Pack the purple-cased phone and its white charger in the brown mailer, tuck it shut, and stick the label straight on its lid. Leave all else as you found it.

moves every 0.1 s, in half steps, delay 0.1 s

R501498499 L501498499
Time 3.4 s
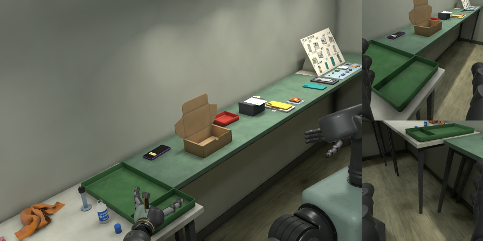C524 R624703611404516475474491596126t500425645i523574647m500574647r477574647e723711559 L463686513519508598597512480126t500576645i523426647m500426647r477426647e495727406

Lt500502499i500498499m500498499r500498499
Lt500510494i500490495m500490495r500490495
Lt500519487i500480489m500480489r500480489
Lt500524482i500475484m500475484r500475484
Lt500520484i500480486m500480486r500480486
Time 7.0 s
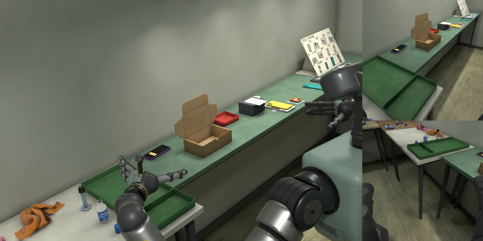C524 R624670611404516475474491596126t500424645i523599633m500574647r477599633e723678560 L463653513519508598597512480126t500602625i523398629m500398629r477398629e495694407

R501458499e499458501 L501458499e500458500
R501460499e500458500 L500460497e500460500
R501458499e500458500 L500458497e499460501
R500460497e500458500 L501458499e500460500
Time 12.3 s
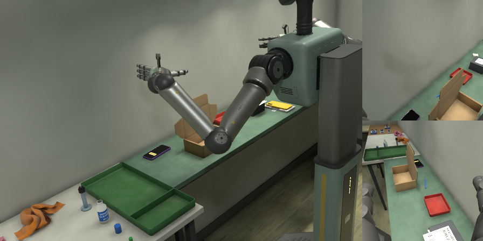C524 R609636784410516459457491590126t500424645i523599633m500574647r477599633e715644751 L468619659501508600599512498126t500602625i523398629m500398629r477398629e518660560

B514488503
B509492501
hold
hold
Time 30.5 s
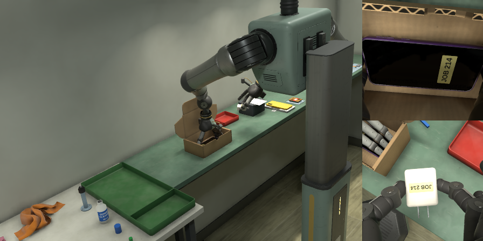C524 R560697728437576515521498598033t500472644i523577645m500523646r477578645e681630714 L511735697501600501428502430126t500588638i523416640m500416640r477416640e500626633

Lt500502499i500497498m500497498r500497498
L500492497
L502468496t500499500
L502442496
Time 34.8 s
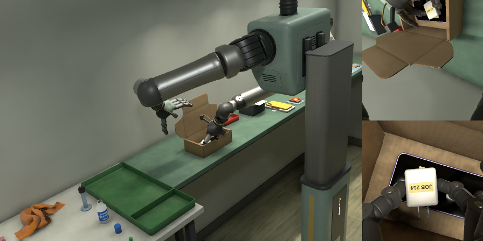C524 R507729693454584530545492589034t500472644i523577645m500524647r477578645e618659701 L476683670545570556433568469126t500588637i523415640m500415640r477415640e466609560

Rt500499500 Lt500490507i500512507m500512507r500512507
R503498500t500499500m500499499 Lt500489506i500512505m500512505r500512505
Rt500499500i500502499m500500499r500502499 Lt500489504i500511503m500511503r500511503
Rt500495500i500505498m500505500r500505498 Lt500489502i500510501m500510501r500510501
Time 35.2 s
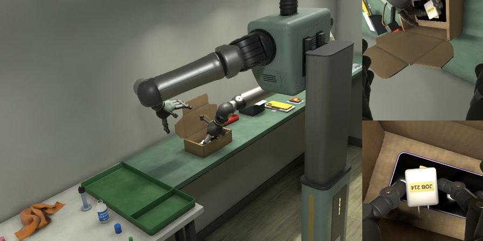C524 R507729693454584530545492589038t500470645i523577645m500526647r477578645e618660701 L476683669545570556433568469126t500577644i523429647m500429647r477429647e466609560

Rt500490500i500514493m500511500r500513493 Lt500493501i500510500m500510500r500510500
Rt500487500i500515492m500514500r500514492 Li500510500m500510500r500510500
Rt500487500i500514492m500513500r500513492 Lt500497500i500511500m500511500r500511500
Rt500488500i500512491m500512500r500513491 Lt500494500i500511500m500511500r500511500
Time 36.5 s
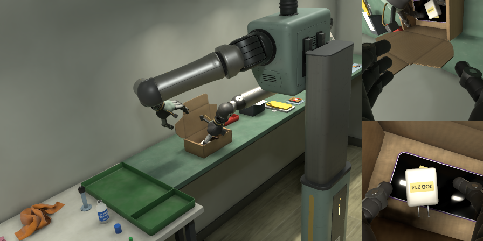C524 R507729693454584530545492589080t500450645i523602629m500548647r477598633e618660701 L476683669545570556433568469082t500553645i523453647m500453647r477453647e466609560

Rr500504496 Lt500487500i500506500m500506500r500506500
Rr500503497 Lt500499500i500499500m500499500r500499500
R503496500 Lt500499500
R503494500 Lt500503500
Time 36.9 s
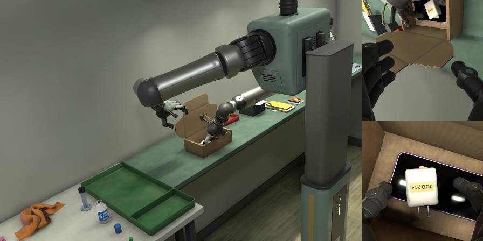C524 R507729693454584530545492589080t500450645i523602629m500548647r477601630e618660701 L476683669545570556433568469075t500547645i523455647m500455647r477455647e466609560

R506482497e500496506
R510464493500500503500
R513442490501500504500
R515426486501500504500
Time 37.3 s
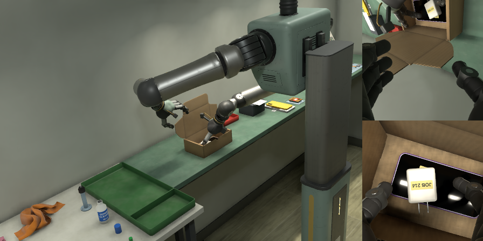C524 R509723692453583530545493589080t500450645i523602629m500548647r477602629e621659702 L476683669545570556433568469079t500549645i523452647m500452647r477452647e466609560

R522418491504498504500 L504498499
R533418497506492503500
R548428510504484499500e553510492
R569442526506476495500e572520471
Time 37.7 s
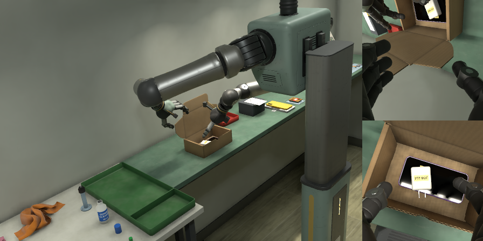C524 R514706691450581531541491591080t500450645i523602629m500548647r477602629e630660702 L476683669545570556433568469080t500549645i523452647m500452647r477452647e466608560

R578454539509470495500e578528451
R581458542509468495500e564534434
R581460542510468493500e536532430
R582462544510468493500e519512468
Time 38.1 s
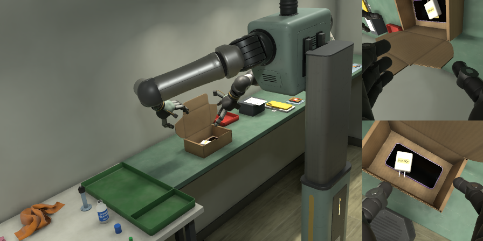C524 R530696699447581524520484597080t500450645i523602629m500548647r477602629e644666690 L476683669545570556433568469080t500549645i523452647m500452647r477452647e466609560

R578464545513464493500e535470546
R568468549517448492500e565424610
R552472550521434494500e578394627
R531478545523424495500e559404598
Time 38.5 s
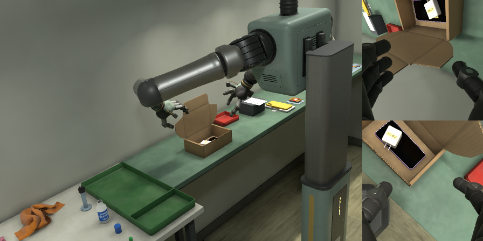C524 R545688708444582516485471595080t500450645i523602629m500548647r477602629e658653707 L476683669545570556433568469080t500549645i523452647m500452647r477452647e466609560

R510482537524420496500e525436562
R495486530525420501500
R488490528528420504500
R485492528528420507500
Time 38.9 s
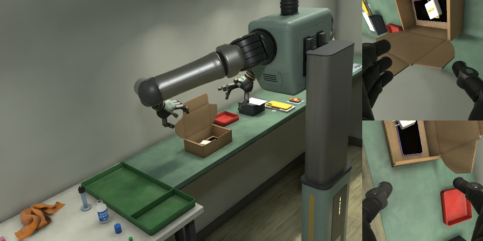C524 R547685716442581498436456563080t500450645i523602629m500548647r477602629e660642717 L476683670545570556433568469080t500549645i523452647m500452647r477452647e466609560

R486492529528418512500
R488492528529420516500
R488494528529422519500
R488494528529422525500
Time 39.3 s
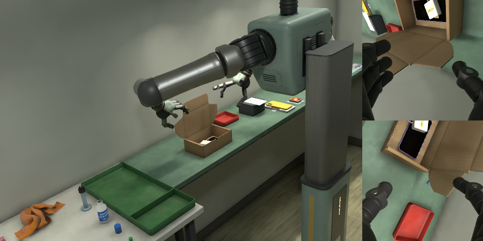C524 R544684721441579482419443513080t500450645i523602629m500548647r477602629e657639721 L476683670545570556433568469080t500549645i523452647m500452647r477452647e466609560

R486494526529424528500e472472529
R485494525529426531500e468464533
R486492526529432531500e465460533
R492494521522448526500e471466527
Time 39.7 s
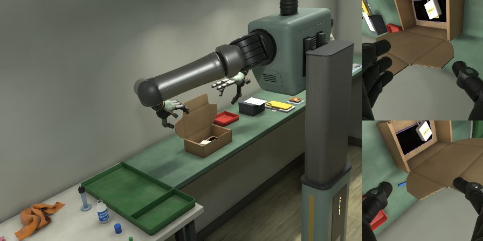C524 R540682727442572463446432451080t500450645i523602629m500548647r477602629e650631728 L476683670545570556433568469080t500549645i523452647m500452647r477452647e466608560

R497496514515464519500
R498498504507482510500
R500498497503494503500
hold
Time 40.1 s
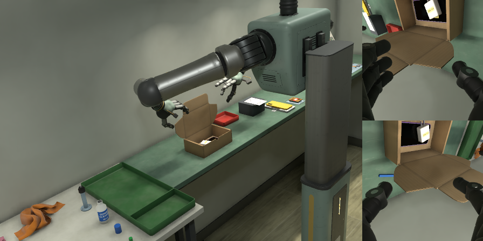C524 R539682730443569456467432434080t500450645i523602629m500548647r477602629e647628730 L476683670545570556433568469080t500549645i523452647m500452647r477452647e466609560

hold
hold
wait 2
R501498499 L500498497
hold
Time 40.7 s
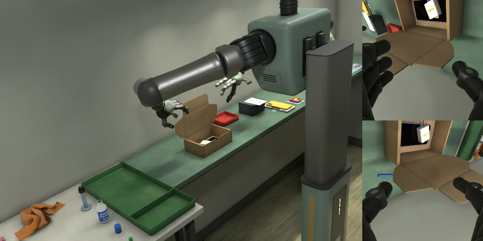C524 R539682730443570457467432434080t500450645i523602629m500548647r477602629e647628730 L476683670545570556433568469080t500549645i523452647m500452647r477452647e466609560

hold
Ri500499500m500503500
Ri500490508m500508500r500489509
Ri500486511m500512499r500486510
Ri500486510m500516497r500486510
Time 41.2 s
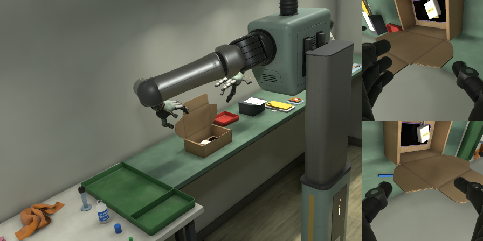C524 R539682730443570457467432434084t500450645i523598633m500552647r477598633e647628730 L476683669545570556433568469080t500549645i523452647m500452647r477452647e466609560

Ri500485509m500516497r500485509
Ri500488507m500516496r500485508
Ri500488506m500516495r500486507
Ri500490504m500513495r500490504
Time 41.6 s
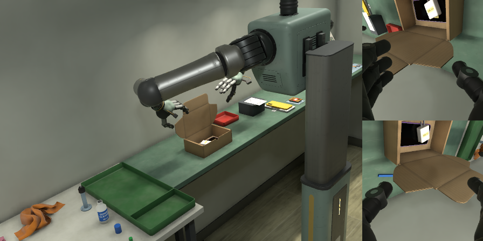C524 R539682730443570457467432434102t500451645i523582643m500570643r477580644e647628730 L476683669545570556433568469080t500549645i523452647m500452647r477452647e466609560

Ri500493502m500511496r500493502
Ri500495501m500508497r500495501
Ri500494501m500506498r500494501
Ri500493501m500505498r500494501
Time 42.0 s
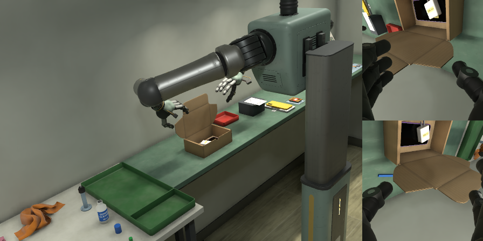C524 R539682730443570457467432434115t500450645i523573647m500583639r477571647e647628730 L476683669545570556433568469080t500549645i523452647m500452647r477452647e466609560

Ri500493501m500505498r500494501
Ri500493501m500505498r500494501 Lm500490500
Ri500493501m500504499r500494500 Lm500492501
Ri500493501m500504498r500495500 Lm500485498
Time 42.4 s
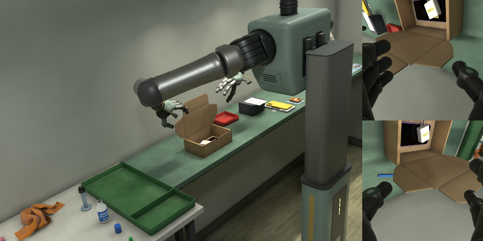C524 R539682730443570457467432434121t500450645i523564648m500589637r477564648e647628730 L476683669545570556433568469083t500549645i523452647m500448647r477452647e466609560

Ri500494500m500504498r500495500 Lm500484497
Ri500495500m500505498r500494500 Lm500484496
Ri500495499 Lm500484495
Ri500495499m500504498r500495499 Lm500484494
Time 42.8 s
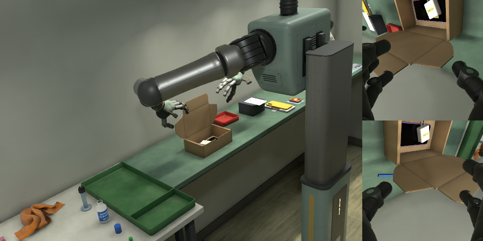C524 R539682730443570457467432434126t500450645i523557648m500595634r477557648e647628730 L476683669545570556433568469101t500549645i523452647m500431644r477452647e466609560

Ri500495499m500505497r500495499 Lm500487495
Ri500495499m500506496r500495499 Lm500490496
Ri500495499m500505496r500495499 Lm500492497
Rm500504497r500496499 Lm500494498
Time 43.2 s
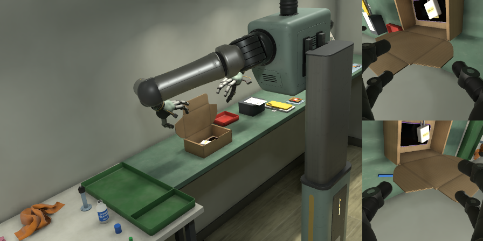C524 R539682730443570457467432434126t500450645i523550647m500601630r477551647e647628730 L476683669545570556433568469115t500549645i523452647m500416639r477452647e466609560

Rm500502498 Lm500494498
Lm500494497
R499498501 L499500501m500494497
R483500514 L488502517m500494497
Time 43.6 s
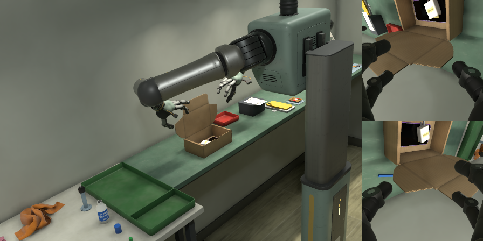C524 R539682730443570457467432434126t500450645i523548647m500603628r477548646e647628731 L476683670545570556433568469124t500549645i523452647m500407635r477452647e466609560

R465504527 L476504536m500495497
R449508539500502500500e432484515 L470508553500498500500m500495497
R439508541e426476515 L473508561m500494496
R446506515 L498508554m500495496
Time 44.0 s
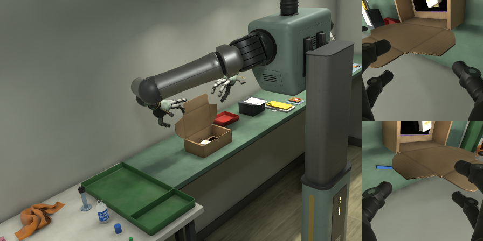C524 R528683738442569457467432435126t500450645i523548647m500603628r477548646e634625733 L470685680545570556434568469126t500549645i523452647m500400631r477452647e465610572

R455506484 L524506540m500496497
R464506465501502499500 L537504528499496501500
R470504462501506499500 L536502524497492500500m500496496
R481504474499514493500 L524502516490484498500m500497498
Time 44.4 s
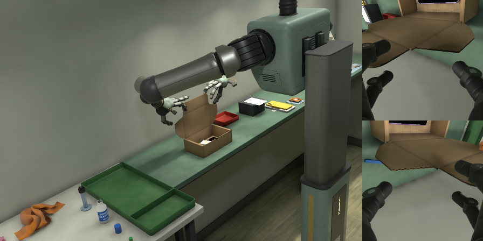C524 R519685733442570458465432435126t500450645i523548647m500603628r477548646e628627732 L475686688543571556435567466126t500549645i523452647m500397629r477452647e466613578

R490502487496522484500 L514500509483478497500
R496500493495526480500 L508500503480474494500
R497500491494530479500 L507500502478470494500m500500499
R500500492495530477500 L507500499476470495500m500500501
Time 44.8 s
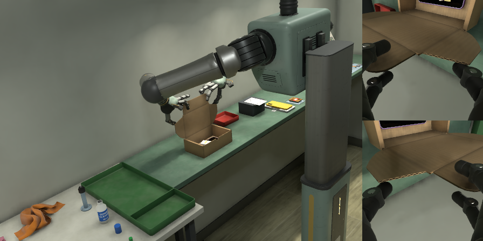C524 R517686731445576466444436447126t500450645i523548647m500603628r477548646e627629731 L477687690535577553446563445126t500550645i523452647m500396628r477452647e466613579

R502500490494530476500 L509500497476470495500
R500500489494530476500 L513502499478470494500
R500502489492532477500 L514502500480468491500e502496523
R501500483489532483500 L518500499485468487500
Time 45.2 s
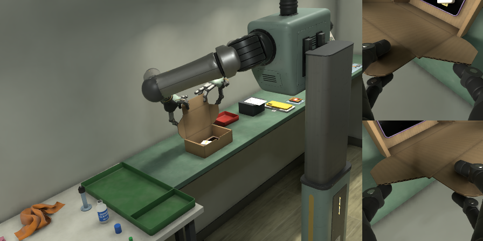C524 R517687730452584473424445465126t500449645i523547646m500603628r477548646e623628731 L479688689528584547464555424126t500550645i523452647m500396628r477452647e466613583

R501500477486532491500 L524500499492470483500
R499498476480526505500i500502501 L524498499505476479500
R501494477474518516500i500503501 L521494499518484475500
R501494480472510526500 L519494496525492474500
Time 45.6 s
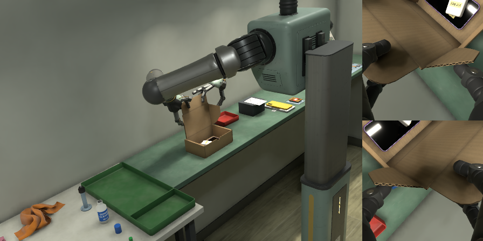C524 R517686726446579471420441488126t500448645i523547647m500603628r477548646e627633729 L483687690531578554486560421126t500551645i523452647m500397628r477452647e467617578

R501494483474504530500i500500499 L516496496531498474500
R503496489476500533500i500499499 L511496498533502477500
R503496489479496533500 L510496496533504480500
R505494487489492532500 L511494495533508488500
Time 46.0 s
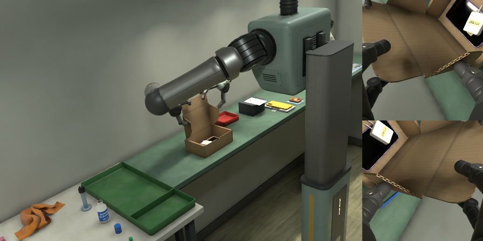C524 R517685723430558458436423500126t500448645i523547647m500603628r477548646e636639725 L486686689544558569498577436126t500551645i523452647m500397628r477452647e470623568

R506492486499488534500 L513492493531512498500
R507492487505488528500 L513490493525512504500
R506492489505490520500 L509492495518510505500t500498500
L506494497510504505500
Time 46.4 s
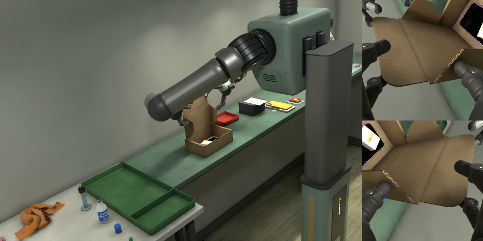C524 R518683721424545453453412494126t500448645i523547647m500603628r477548646e641642722 L488685688549545574492587452126t500552645i523452647m500397628r477452647e471626564

hold
hold
L503498500501500499500
hold
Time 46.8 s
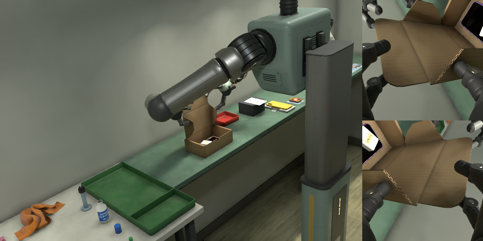C524 R518683721424544453453412493126t500448645i523547647m500603628r477548646e641642722 L488685688549544575491588453126t500552645i523452647m500397628r477452647e472626564

hold
R507500490505496506500 L510502490507502504500
R515504483510492513500 L519504482512506510500
R525508477514488520500 L528508474518508513500
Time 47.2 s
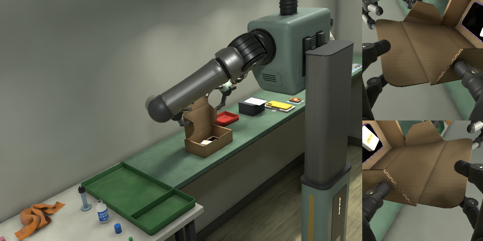C524 R519684719423543452457410488126t500448645i523547647m500603628r477548646e643642722 L489685687549543576487590458126t500552645i523452647m500397628r477452647e472626561

R529510473516484523500 L532510470522508515500
R531512471518482525500 L532512470524510516500
R528514474518484525500 L529512473522510518500
R528518474516484523500 L528516474521512519500
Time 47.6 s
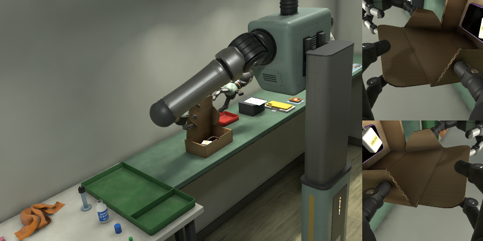C524 R525686714423536448476407472126t500448645i523547647m500603628r477548646e649643720 L496688680550537579473593474126t500551645i523452647m500397628r477452647e474628555

R528520474518486522500r500500501 L528520474521514519500
R526522475519486520500 L526522475521514519500
R526522475518486519500r500499501 L526522475519514518500e501504499
R525524477519484520500r500498500 L525524477521514519500e500502500
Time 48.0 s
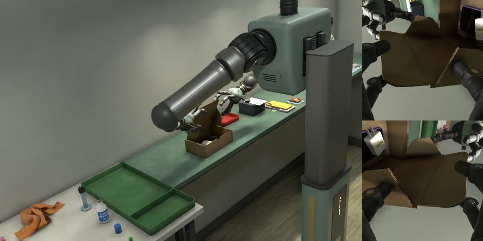C524 R531691709423532444493410457126t500449645i523547647m500603628r477548647e653643719 L501692675553532578458590491126t500551645i523452647m500397628r477452647e475628552

R523528478521484519500r500497500 L523528478519514520500e501506504
R522528479521486519500 L522528479518516522500e503508506
R520530481521486519500 L520530481518516522500
R519532482521484516500 L519532482516514523500
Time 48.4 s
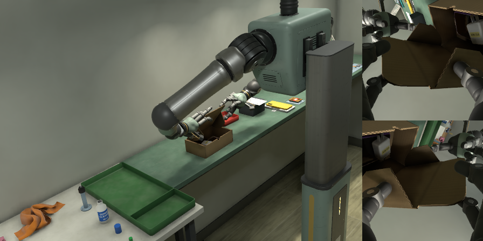C524 R536698705425531441511418443126t500449645i523547647m500603628r477548647e654643718 L506699670557531576444582509126t500551645i523452647m500397628r477452647e476630552

R517530484524486513500 L517530484513514523500
R517524489527490508500 L512526483506510527500
R519516493528496501500 L506518483499504531500
R516508499524500494500 L500506486494500525500
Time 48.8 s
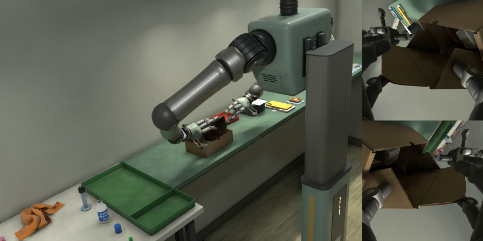C524 R539703703427536441520430432126t500449645i523547647m500603628r477547647e655642719 L508704667556536574431570518126t500551645i523452647m500397628r477451647e476630553

R511502500519502493500 L499500490494498517500
Rr500500499 L500498494497498508500
Rr500501499 L500500497
Rr500501498
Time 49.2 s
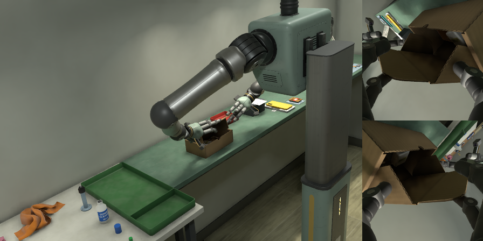C524 R540704703428545447517437424126t500449645i523547647m500603628r477548647e659640719 L507705666551545573424563515126t500550645i523452647m500397628r477451647e475626550

hold
Lt500509501i500484500m500524515r500484500
Rr500498501 Lt500519500i500481500m500535518r500485500
Rr500497502 Li500482500r500485500
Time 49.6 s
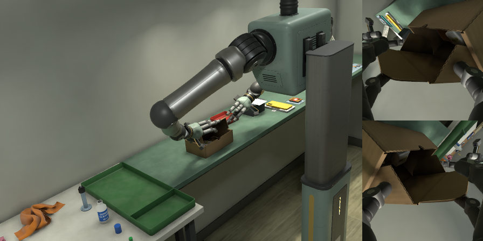C524 R540704703428545446517437424126t500450645i523547647m500603628r477548645e659640719 L507705666551545573424563515125t500556646i523441647m500414640r477441647e475627550

Rr500496503 Lt500513499i500491499r500491499
Rr500495503
R501500499501500499500r500496502
R503500497 L499498496t500502500
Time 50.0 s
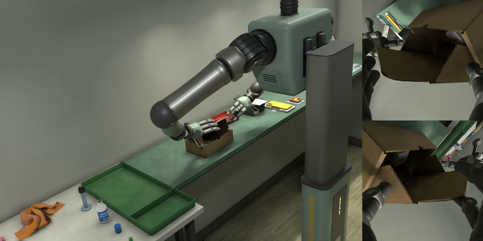C524 R540704703428545446517437424126t500450645i523547647m500603628r477547648e659640719 L507705666551545573424563515120t500569645i523432647m500431646r477433647e475627550

R506500495502502490500r500498499 L485496481
R512500492504506477500r500502497 L468494466499500501500
R516500488505508465500r500506497 L450490465497502503500
R519502485504510455500r500506496 L440484480494504503500
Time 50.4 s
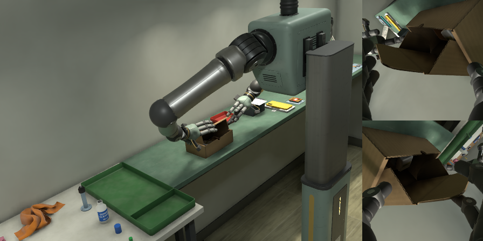C524 R543704702434556450504436423126t500450645i523547647m500603628r477547646e659638721 L501704660551546573423563514121t500570645i523432647m500431646r477432646e474623547

R520502484506510451500r500506497 L441480525490506504500
R516502485506510451500r500501499 L454478571484508507500
R513500488506510451500r500496501 L466480595481510509500
R510498488506510451500r500494503 L477484601481510509500e479488624
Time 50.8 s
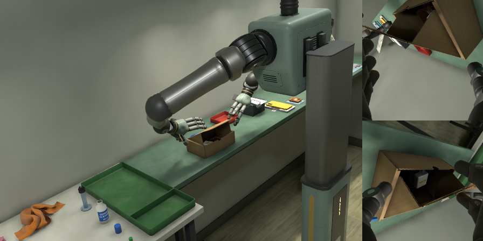C524 R546705699452576456478441422126t500450645i523547647m500603628r477554644e655637723 L491701669553554566422561513121t500570645i523432647m500431646r477432646e471621554

R509498486506510451500r500494504e414490520 L504498598481510509500
R505496485507512452500r500494503e402476527 L533510590481510509500
R503496483507512452500r500493503e390466526 L554520581484508509500
R502496484506512451500r500491502e382460520 L564526574486506508500
